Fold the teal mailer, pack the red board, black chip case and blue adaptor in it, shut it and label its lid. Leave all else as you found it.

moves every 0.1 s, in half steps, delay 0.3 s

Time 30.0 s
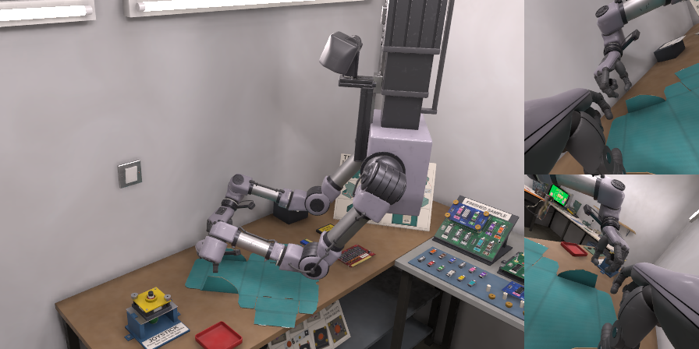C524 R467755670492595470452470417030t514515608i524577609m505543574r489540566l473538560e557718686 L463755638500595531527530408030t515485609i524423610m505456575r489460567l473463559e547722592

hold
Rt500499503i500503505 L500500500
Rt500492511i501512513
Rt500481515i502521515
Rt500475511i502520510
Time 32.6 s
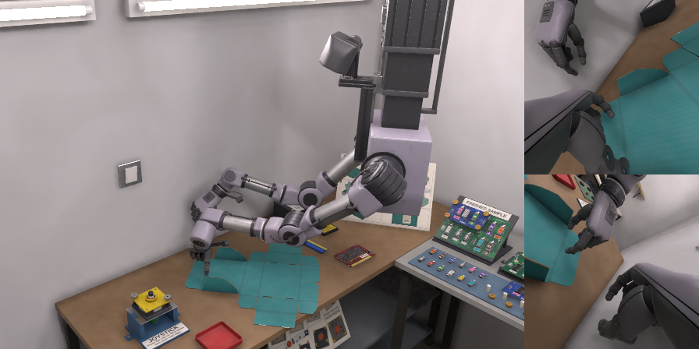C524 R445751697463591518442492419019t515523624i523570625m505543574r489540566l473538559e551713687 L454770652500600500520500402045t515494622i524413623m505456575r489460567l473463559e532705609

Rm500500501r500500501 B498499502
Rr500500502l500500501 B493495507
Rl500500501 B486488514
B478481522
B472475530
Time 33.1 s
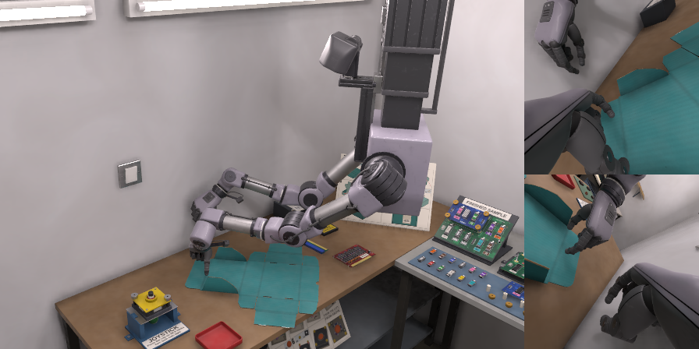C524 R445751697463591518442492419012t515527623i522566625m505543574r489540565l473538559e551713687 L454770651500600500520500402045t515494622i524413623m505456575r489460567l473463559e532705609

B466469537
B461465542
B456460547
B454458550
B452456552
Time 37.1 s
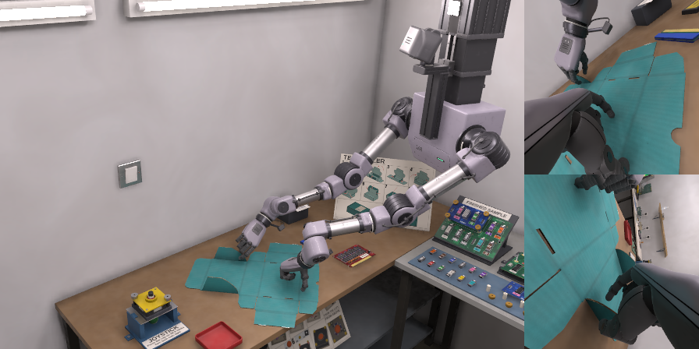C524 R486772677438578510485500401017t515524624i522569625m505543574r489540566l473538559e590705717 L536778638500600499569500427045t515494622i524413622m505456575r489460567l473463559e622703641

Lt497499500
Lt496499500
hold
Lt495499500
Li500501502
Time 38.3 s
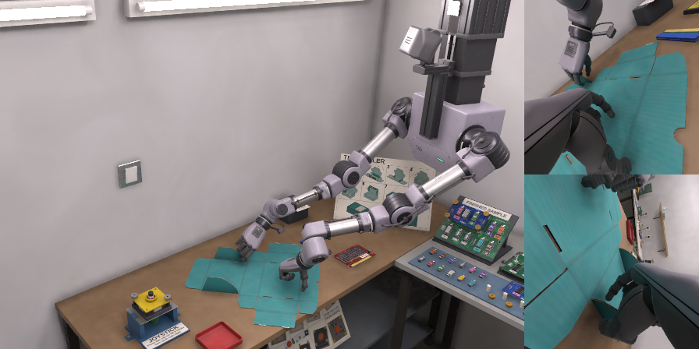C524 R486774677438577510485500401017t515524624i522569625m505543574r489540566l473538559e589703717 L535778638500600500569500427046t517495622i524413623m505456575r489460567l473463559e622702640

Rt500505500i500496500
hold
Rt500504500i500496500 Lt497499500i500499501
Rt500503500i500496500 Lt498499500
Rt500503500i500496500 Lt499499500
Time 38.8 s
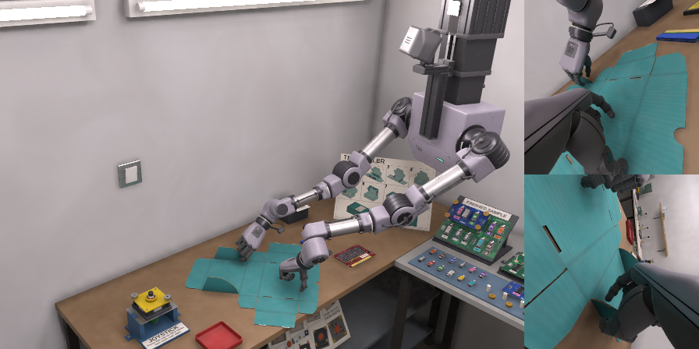C524 R486774677438578510485500401012t515527624i522567625m505543574r489540566l473538559e589704717 L535778638500600501569501427045t513494621i524413623m505456575r489460567l473463559e622702640

Rt500503500i500496500
R504502502t500503500i500496500 Lt500500501
Rt500503500i500496500 Lt501500501i500499500
Rt500503500i500496500
Rt500503500i500496500
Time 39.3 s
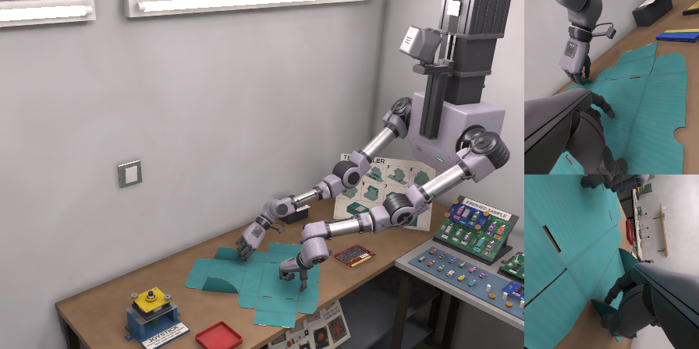C524 R486774677438577510485500401005t515532624i522561625m505543574r489540566l473538559e589704717 L535778637500600501568501427045t512494621i524413623m505456575r489460567l473463559e622702640

Rt500503500i500495500 Lt502501501
Rt500503500i500495500
Rt500504500i500495500 Lt503501500
Rt500504500 Lt503502500
Rt500504499i499494498
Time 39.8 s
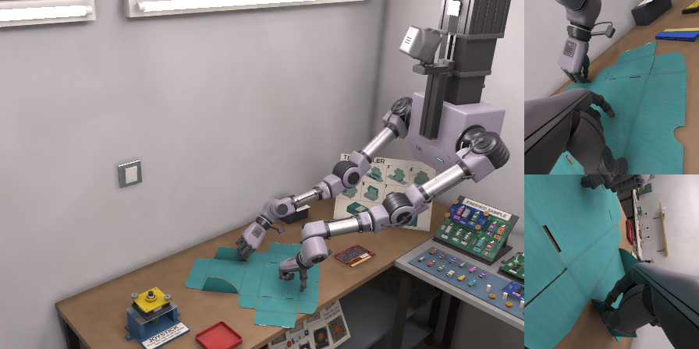C524 R486774677438577510485500401000t515537624i521555626m505543574r489540566l473538559e589704717 L535778637500600499568499427044t513493622i524413622m505456575r489460567l473463559e621702640

Rt502514494i499484492m500500498r500500497l500500498 Lt504502500
Rt503524489i498475486m500500497 Li500500502
Rt504526487i498473484m500500497r500500497l500500497
Rm500500497r500500497 Lt505502501i500499502
Rt504525489m500500497r500500497l500500498
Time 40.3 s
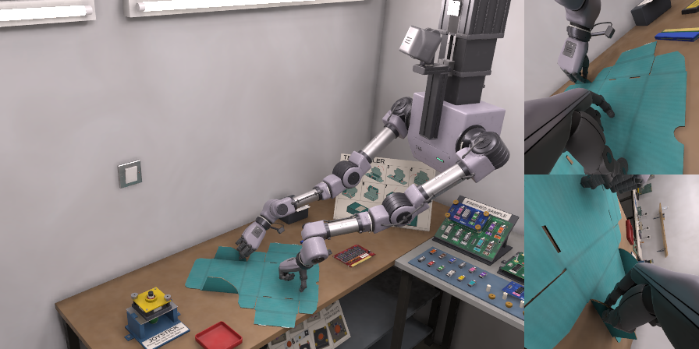C524 R486774677437577510485500401000t515539624i521552625m505543573r489540565l473538558e589704717 L535778637500600500568500426045t513494621i524413622m505456575r489460567l473463559e621702640

Rt504524489m500500497r500500497l500500498
Rm500500497r500500497l500500498 Lt505502501
R507490504501500498500 Lt506502501
R514468503500500496500m500500497r500501497l500501498
R524454501500500496500
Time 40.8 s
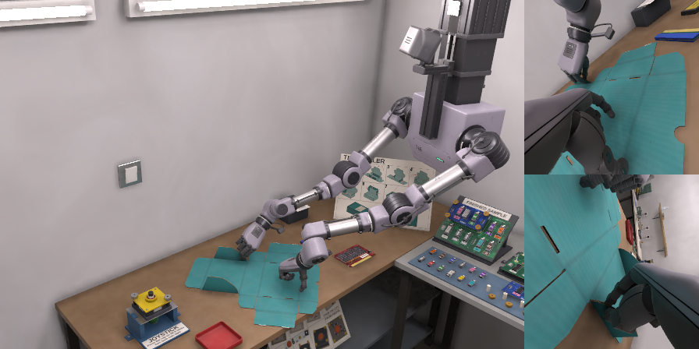C524 R486774677438577509485500401000t515541623i521552625m505543568r489540560l473538555e589704717 L535778637500600500567500426045t514494621i524413623m505456575r489460567l473463559e621702640

R533450502499500493500m500500497l500501498
R538452500498500490500i498472484m500501498r500501499l500501498
R544458498498500490500 Li500501500
R547464498500498491500
R551470498501498489500 Lt505503500
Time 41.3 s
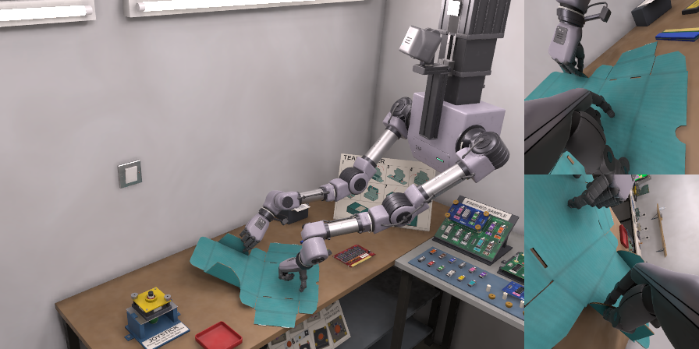C524 R491764676441580509484499401000t515541623i521552625m505544564r488541557l473539552e596711718 L535778637499600500568500426045t515494622i524412623m505456575r489460567l473463559e621701640

R552478496499500488500
R553482494498500487500
R552488496498500487500t506527487i498475485m500501499r500501501l500501500
R550492495498500487500 Lt505501501
R540496492499500488500t508529487i498477487
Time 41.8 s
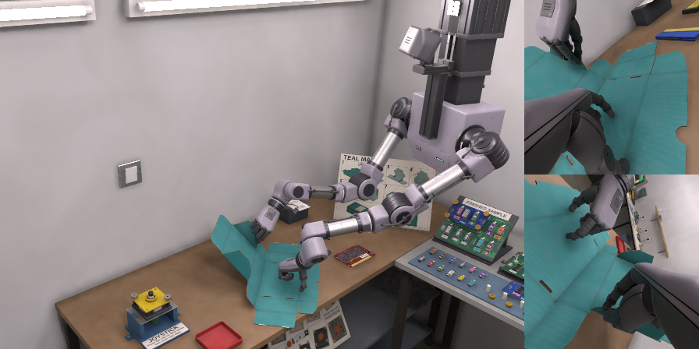C524 R502755675447584508484500401000t513538624i521550625m505544563r488542555l472539551e605717718 L534778637500600500568500426046t515495621i524412622m505456575r489460567l473463559e621701640

R526500493 Li500501501
Rt509530487i499479488 Lt503499500
R510502494498498495500t509531485
Lt502498500
hold
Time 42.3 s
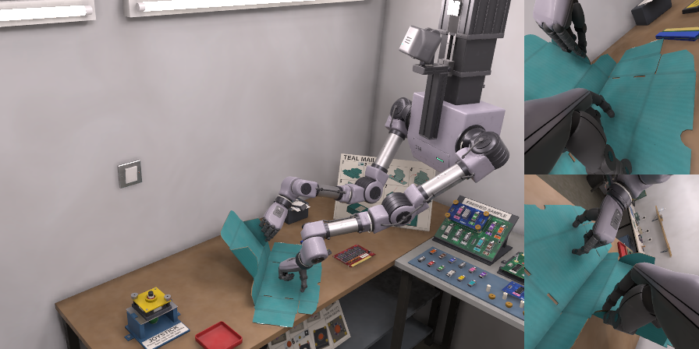C524 R510753675452587508484500401000t512536624i520548624m505545562r488543555l472540550e612720716 L535778637500600499568499427048t517497622i524412622m505456575r489460567l473463559e621701640

Li500502501
R525504495498502492500 Lt501497500
R549506497495508484500
R556510496494508477500
R542516497494504472500 Lt500496499
R524518497495500470500t510530486l500500501 Li500503501
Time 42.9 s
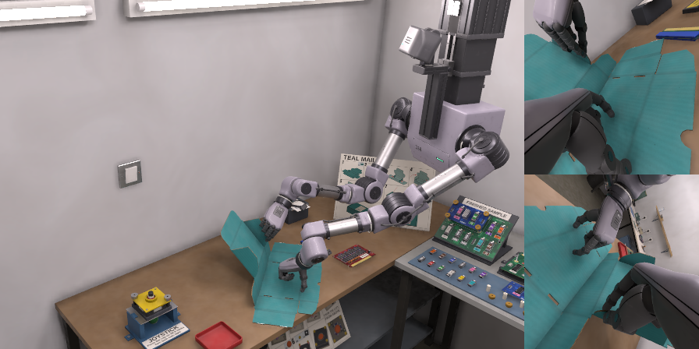C524 R511753675452588508483501401000t512536624i520548624m505545562r488543555l472540550e612720716 L535778637500600499568499427048t517496622i524412622m505456575r489460567l473463559e621701640

R517520498495498470500
R517522498494498469500 Lt499497500
R514526499495500468500 L520534504t499497500i500504502
R512528499495500468500
R512528499494498469500 Lt498498500
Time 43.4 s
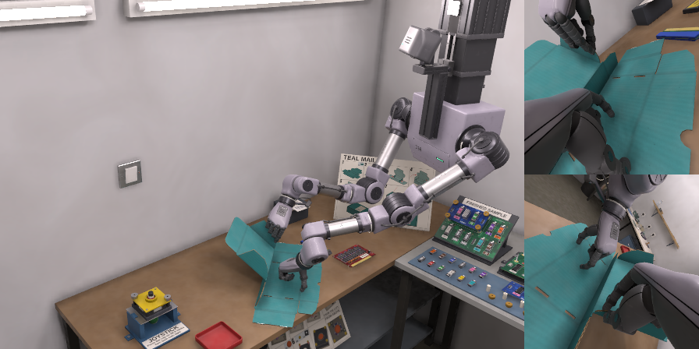C524 R519754675470595506480500402000t512537624i520548624m505545562r488543555l472541550e612720716 L535778637500600500568500427046t517495621i524412622m505456575r489460567l473463559e621702640

R513530500494498469500
R516534499494500472500
R516532499496500478500t510530486i499480489 Li500504501
Lt497497499
R514518499499500497500
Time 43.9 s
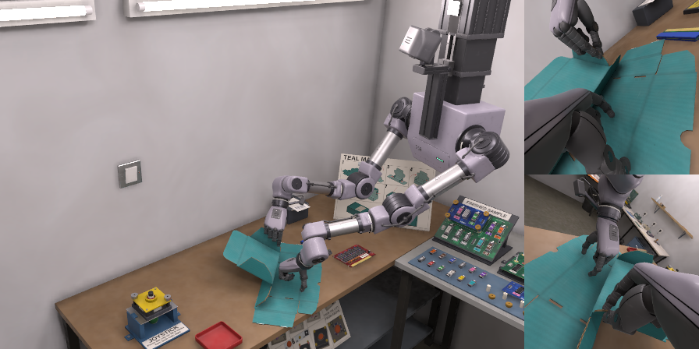C524 R521758674492600502480500402000t513537624i520548624m505545562r488543555l472541550e603716719 L535778637500600500568500427046t516494622i524412623m505456575r489460567l473463559e622702640

R507506499500500504500 Li500503500
R502500501502500513500
R497498501503500515500 Lt498498500
R495496502504498518500
R489496503503498520500
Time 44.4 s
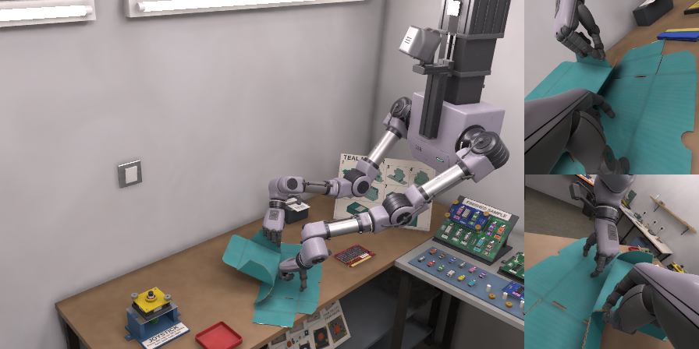C524 R521759674500600500480500402000t513537624i520548624m505545562r488543556l472541551e600715720 L535778637499600500569501427045t515494621i524413623m505456575r489460567l473463559e622702640

R486498504504500522500t509531485 Lt498500501
R477498506506500528500
R469500506506500531500 Lt498501501i499505501
R464504508507500529500
R474510507505498521500
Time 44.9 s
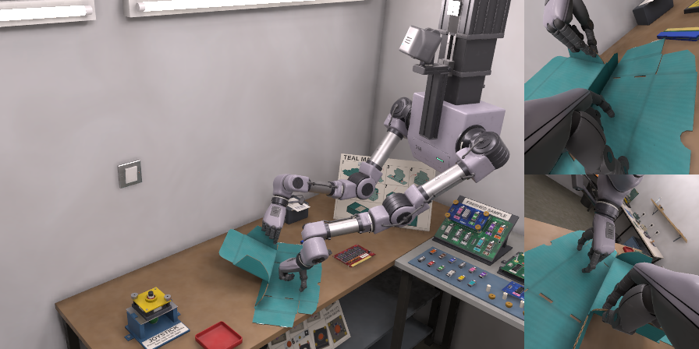C524 R517755675482598503480500402000t514537624i520548624m505545562r488543556l472541551e604717718 L535778637500600500569500427044t515493621i524412622m505456575r489460567l473463559e622702640

R490514506503498511500 Lt498501500
R503514504 Lt498501500
hold
Lt498501500
hold
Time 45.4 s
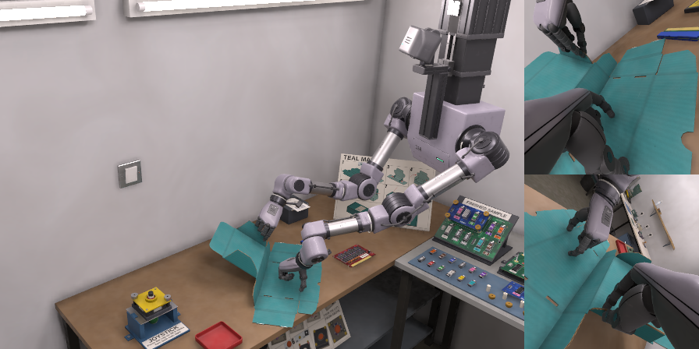C524 R508753676462592507480500402000t515537624i521548624m505545562r488543556l472541551e605717718 L535778637500600499569499427044t515493622i524413623m505456575r489460567l473463559e621702640

Lt499501500
R506504501500500500500 Li500503501
Lt499501500
hold
Lt499502500
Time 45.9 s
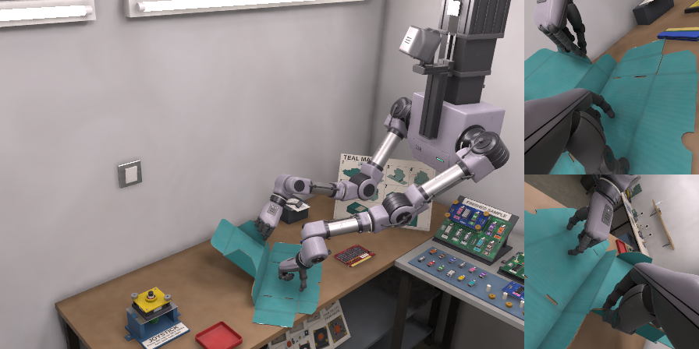C524 R507753676461592508480500402000t515537624i521549624m505545562r488543556l472541551e606717718 L534778637500600500569500427045t515494621i524414623m505456575r489460567l473463559e621702640

Rt508530486i499481489 Li500502501
Rt503515495i499490496 L521528502t499502503i500501504
Rt500499500i500499500 L522516501t499502503i500500504
Ri500500499 L521504502t499503503
Rt501499500i500500499 L518490505t500502501i500501502
Ri500501500 L509478505t501500500i500502501
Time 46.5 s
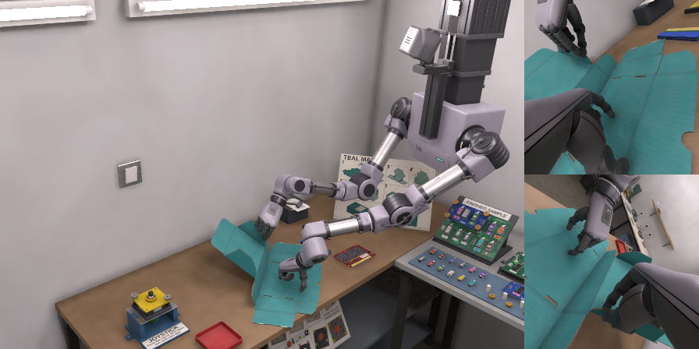C524 R508753676461592508480499402000t515538624i521549625m505545562r488543556l472541551e606717718 L535778637500600500569500427045t515494621i524413623m505456575r489460567l473463559e622702640

Rt501499499i500501500 L500470500i500500499
Rt500495499i500506500m500500501r500499501l500500501 L515476492504494505500i500499498
Rt500492500i501512500m500499505r500498505l500499504 L544484485514488512500
Rt500490500i501514501m500499506r500497506l501497505 L568492479520484517500
Rt500491501i501513501m500500506r500498507l501498506 L569492477522482518500
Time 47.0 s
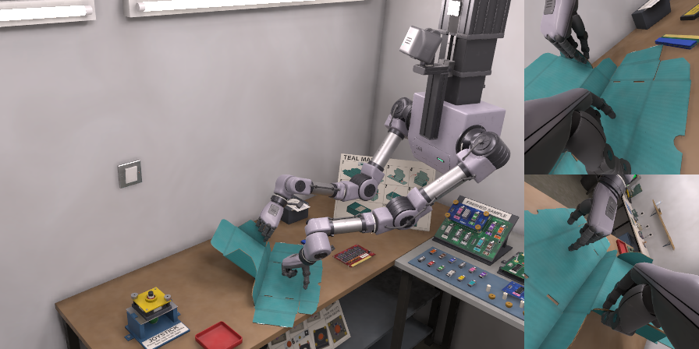C524 R508754676461592508480500402000t515535624i521551625m505545562r488543556l472541551e606717718 L537773637501600499569499427047t515496624i524413627m505456575r489460567l473463559e625706643

Rt500496500m500500506r500499505 L566490478524482519500
Rm500499505r500500504l500500503 L565490480524482519500
Rm500499504 L568492479524482519500
L568492479522482518500
L551492484518486514500
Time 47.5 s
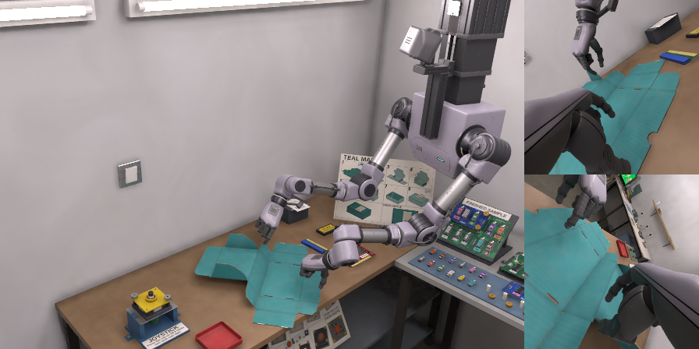C524 R508754676461592508480500402018t515523624i522568626m505545570r489540564l473538558e606717718 L552769633485598515577521440048t515496624i524412625m505456575r489460567l473463559e648724643

hold
L503500499
L498500499502500501500
hold
hold
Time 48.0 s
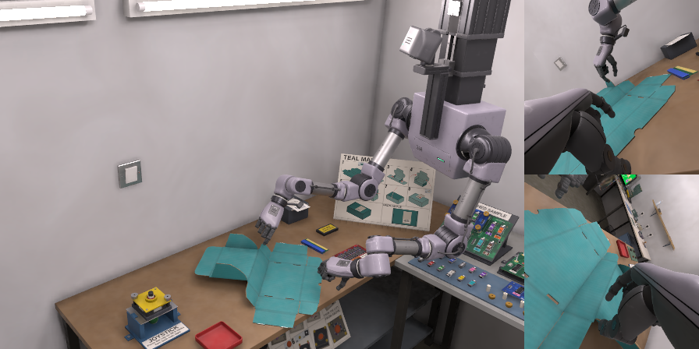C524 R509754676461592508480500402018t515523624i522569626m505544574r489540566l473538559e606717718 L565766629469591527580540455048t515496624i524412625m505456575r489460567l473463559e669732640

hold
hold
R497500501501500498500
hold
hold
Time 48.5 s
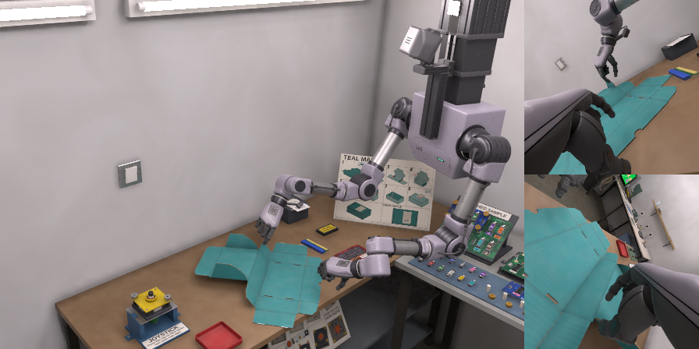C524 R508754676461592508480500402018t515523624i522569626m505544574r489540566l473538559e606717718 L565766629469591528580541455048t515496624i524412625m505456575r489460567l473463559e669732639

hold
R496502498
R483516502499500502500 L503500499t500496495i500503495
R470532505500500504500 L505500496500502500500t501493490i500507490
R463536505502500505500 Lt500490486i499509486
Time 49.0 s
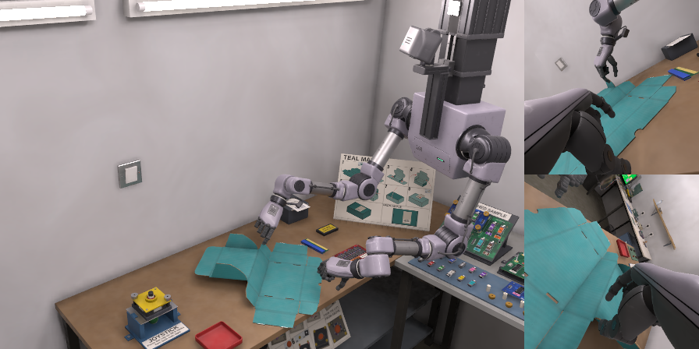C524 R508754676462592508480500402018t515523624i522569626m505544574r489540566l473538559e605717718 L565766629469591528580541455048t515496624i524412625m505456575r489460567l473463559e669732639

R461530504502500505500 Lt500492493i500504497r500500499
R460526506500500504500 Lt500492499i499507499m500500498r500500498l500499499
R465526506500500504500 Lt500500498i500501497m500500499r500500499l500499500
R475522505 Lt500500499i500501499
R485518503 Lt501493498i500506499m500500498r500500498l500500499
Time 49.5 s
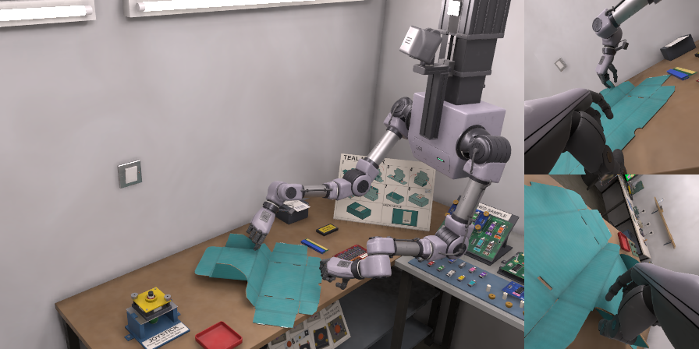C524 R499761678459591509480500402018t515523624i522569626m505544574r489540566l473538559e599713719 L565766628469591528579541455032t515485612i524421615m505456575r489460566l473463559e670732638

R490516502499500502500 Lt500500497i500500497m500500501r500500501l500501501
R493516501 Lt500498499i500502498m500500501r500500501l500501500
R495514502 Lt500493497i499507495m500500498r500500498l500500498
R496512500 Lt499503499i500498499m500500501r500500501l500500501
R497508501 Lt500504499m500500501r500500501l500500501
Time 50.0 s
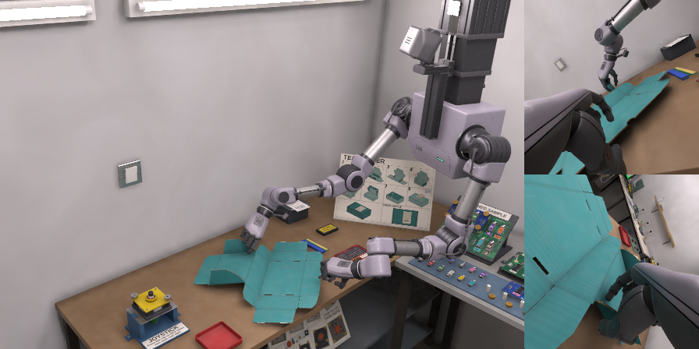C524 R493767679457590508480499402018t515523624i522569626m505544574r489540566l473538559e593708719 L565766629469591528579541455025t516481609i523426611m505456573r489460565l473463559e670732638

R500504500
hold
Ri500501500 Lt500501500
L497502501
L472504506
L445508509
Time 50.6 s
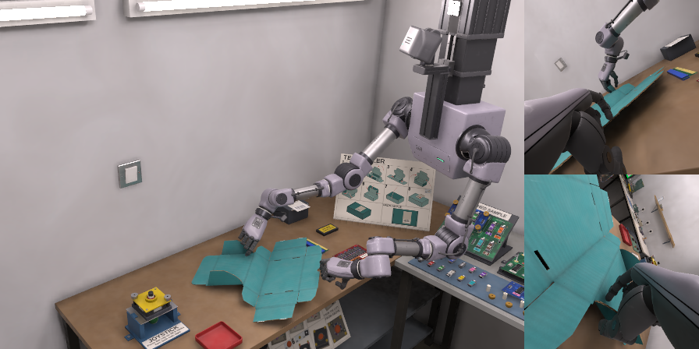C524 R492768679457590508480499402018t515523624i522569625m505544574r489540566l473538559e591707719 L565766629469591528579541455029t516483608i524424609m505456574r489460566l473463559e670732638

L434512510
L441516509
L450514510
L460512508
Ri500501501 L476506503
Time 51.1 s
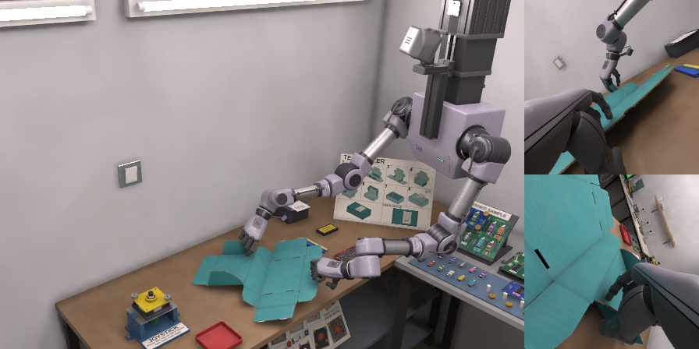C524 R492769679457590508480499402018t515523624i522569625m505544574r489540566l473538559e591707719 L556768630469591528579541455029t516484608i524424609m505456574r489460566l473463559e660729639

L493502501
hold
hold
R505462498500502496500t500499500i500502500
R517430493500502491500t500495501i501507500
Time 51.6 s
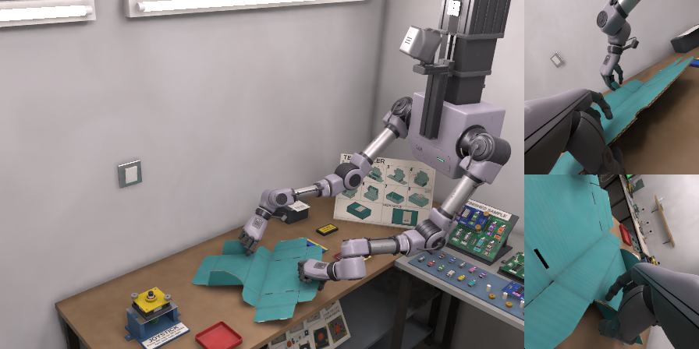C524 R492768679457590508480499402018t515523624i522569626m505544574r489540566l473538559e591707719 L547771632469591528579541455029t516484608i524424609m505456574r489460566l473463559e651726638

R543442480498500483500t500492500i501508499
R570474467496500473500t500491500i501508499 L501502498
R583490463495500468500 L503506499
R585492459494500465500i500502500 L503510499
R582492460495500466500 L503512499
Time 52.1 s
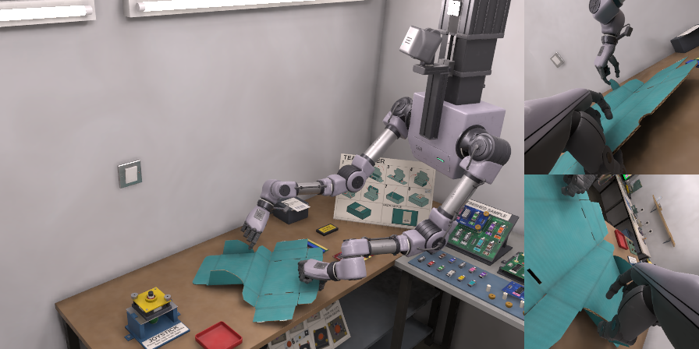C524 R495759678461592508479500402023t515521625i523573626m505544574r489540566l473538559e594709718 L547771632469591528579541455030t516484608i524424609m505456574r489460566l473463559e652726639

R579494463495500468500 L504512497
R561520471496500473500 L505512498
R539546482498500483500 L504512500
R518562491498500492500 L502512501
R506570497499500497500 L503510499
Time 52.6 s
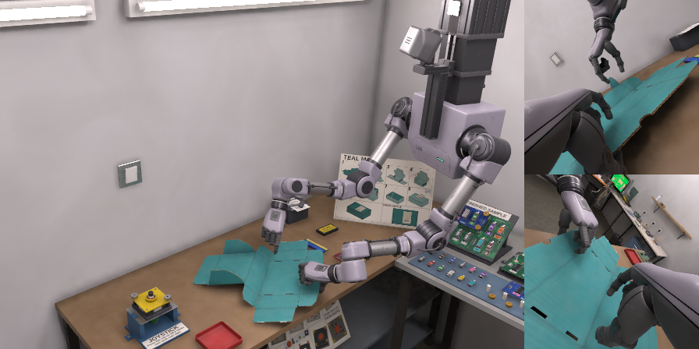C524 R518756667489599503479501402033t515513624i523579625m505544574r489540566l473538559e602713713 L547773632469591528579541455030t516484608i524424609m505456574r489460566l473463559e652726638

R500564500 L503506499
R500552500
R502538501
R503528499
R505530503
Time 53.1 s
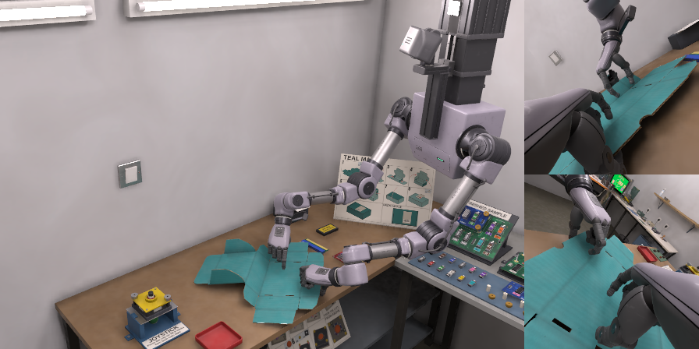C524 R526771663501600502479502402033t515513624i523579625m505544574r489540566l473538559e603713713 L548776631469591528579541455030t516484608i524424609m505456574r489460566l473463559e653726637

R507530504i500503501
R509528505
Ri501505501
Lt500498498
Rt500502501i501507502
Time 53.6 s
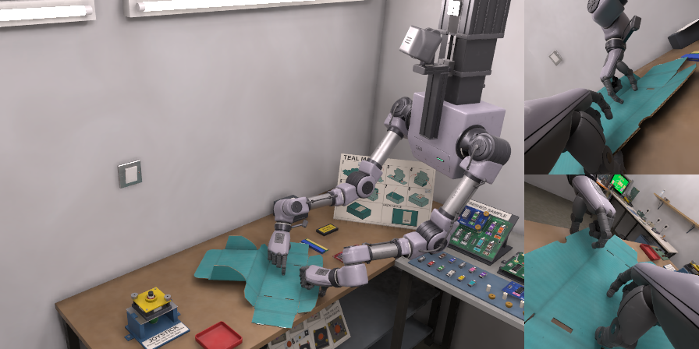C524 R526777662500600500479500402032t515513624i523577625m505544574r489540566l473538559e602713713 L548777631469591528579541455031t515485609i524424609m505456574r489460566l473463559e653726637

R510528507 L500496500t501497498
R510530507i501508502 L493486501497502496500
R511534508t500502500i501509501 L483474498495504493500
Rt500503500i501510501 L475468500492502489500t500498498
Ri501510501 L475470505493500487500
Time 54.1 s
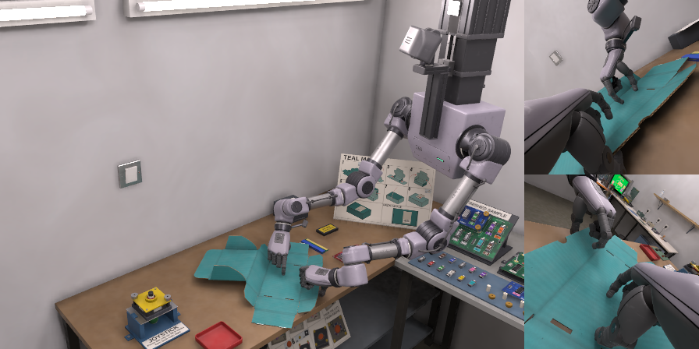C524 R526777662500600500479500402032t515512625i523576625m505544574r489540566l473538559e602713713 L548776631469591528579541455030t515485609i524424609m505456574r489460566l473463559e652726637

Rt499502500i501511501 L472474506493500487500
Rt498502500 L469478506494500490500t499498498
Ri501511501 L465482506
Ri501512501 L465488506t499498498
L462492507501500503500
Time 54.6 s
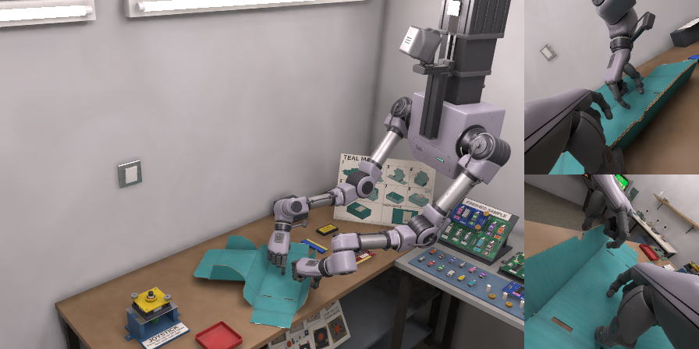C524 R526777662500600500479500402032t516513625i523577626m505544574r489540566l473538559e602713713 L541770632478595523582531451030t516484608i524424609m505456574r489460566l473463559e644722639

Ri501513501 L462498507503500506500
Ri501513500 L468506505504500509500
Rt497501500 L473512504506500510500t498499499
Ri501514500 L481516501506500510500
L487518502504500509500
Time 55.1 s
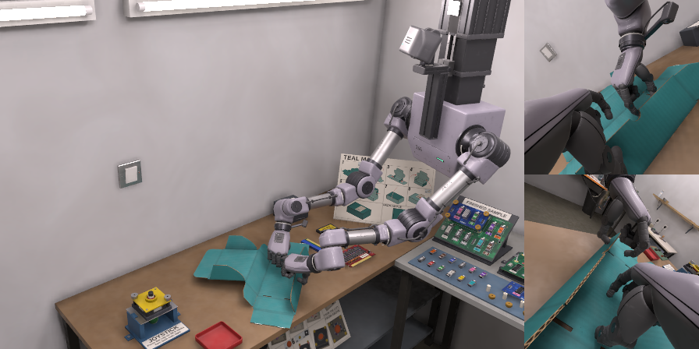C524 R526777662500600500479500402032t516514625i523577626m505544574r489540566l473538559e602713713 L531768634476594525581533452029t517483608i524424609m505456574r489460566l473463559e635715638

L492518502503500506500t498500500
Ri502514500 L496518500503500504500t498501500
hold
Ri501515500 Lt496502500
Rt496499500 Lt496503501
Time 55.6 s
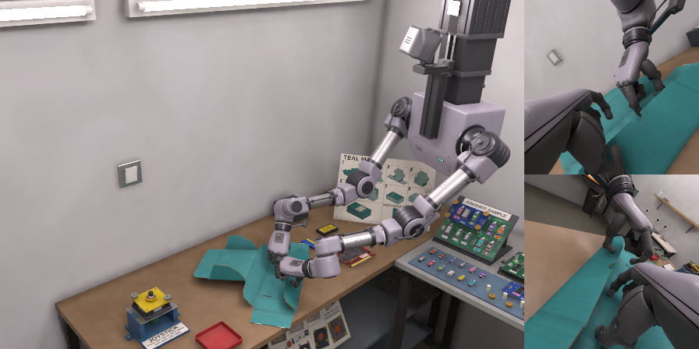C524 R526777662500600500479500402031t516514624i523578625m505544574r489540566l473538559e602713713 L526770635469591529578542454028t517482607i524424609m505456574r489460566l473463559e630710633

L507510504
L513500500497502496500
Rt496498500i501513501 L523490499494502490500t497503501
L533488497493500487500
L539488496495500488500
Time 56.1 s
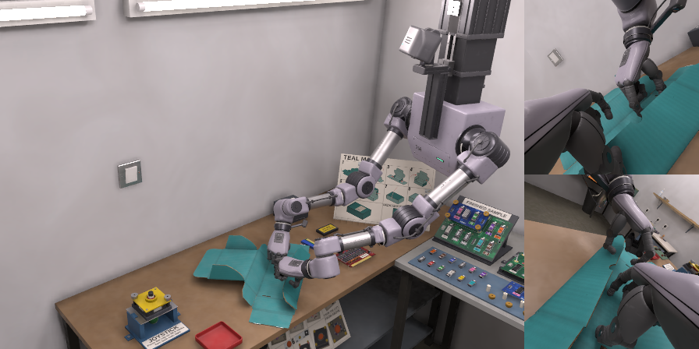C524 R526777662500600500479500402032t516515624i523580625m505544574r489540566l473538559e602713713 L526770635469591528578541454028t515483608i524424609m505456574r489460566l473463559e630710633

Rt496498500 L540494492493500487500
L538498493493500487500t501500500
Ri501514500 L537496495495500488500t501499500
L532488495494502490500
Rt497497500 L520464497494502490500t501499500
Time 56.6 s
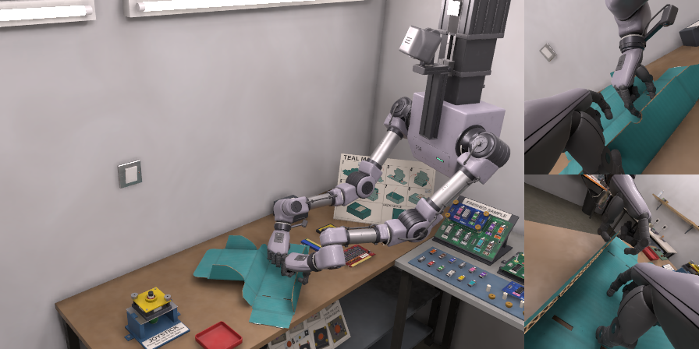C524 R526777662500600499479499402032t515514624i523579626m505544574r489540566l473538559e602713713 L533767633477595523582531452031t513486608i524424609m505456574r489460566l473463559e636716638

L510444498496500491500t501499500
L505460498t501499500
hold
L504502500
hold
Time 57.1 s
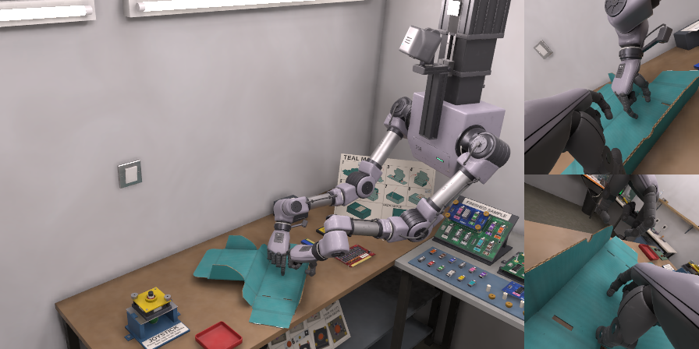C524 R526777662500600499479499402032t515514624i523579626m505544574r489540566l473538559e602713713 L538759632486597518584522450030t514485609i524424609m505456574r489460566l473463559e638718642

Ri501515500
hold
Rt497496501 L507502499
L507504499
L507504499
Rt498496500
Rt498495500
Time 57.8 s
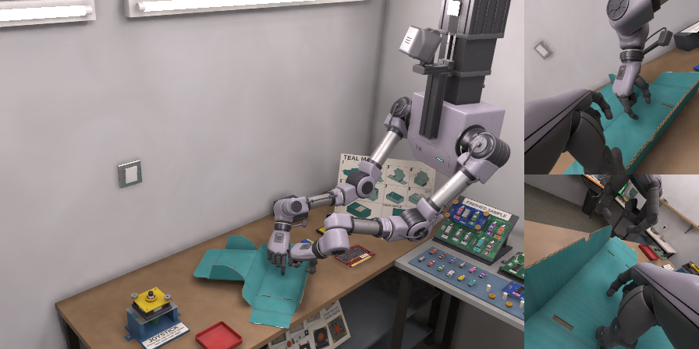C524 R526777662500600500479500402032t515514624i523579626m505544574r489540566l473538559e602713713 L539757632487597518584521450030t515484609i524424609m505456574r489460566l473463559e638717642

hold
R514530503t498493500i502517499
R513518505
R513506505t498492500
R512490504t500495500
R505462503t503510499i499485501m500500499r500500499l500500499
R498426499t503525497i498471499m500500497r500500497l500500497
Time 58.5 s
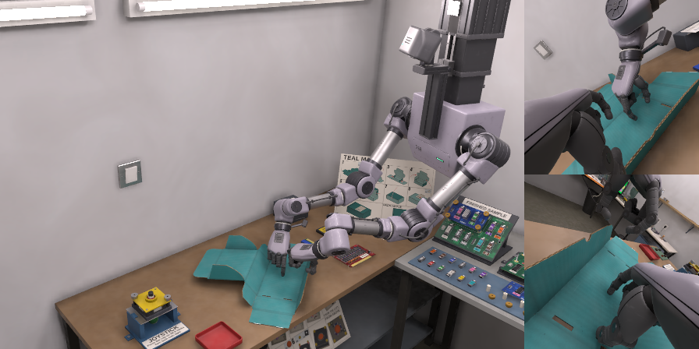C524 R526777662500600500479500402037t513514625i524589626m505544574r489540566l473538559e602713713 L539757632487597518584521450030t515484609i524424609m505456574r489460566l473463559e638718642

R498426499t502498500i500498500m500500501r500500501l500500501
R500462500t500492501i500507500
Ri501508500m500500502r500500502
Rt500497500i500499500
Rt501511498i499487499m500500498r500500498l500500499
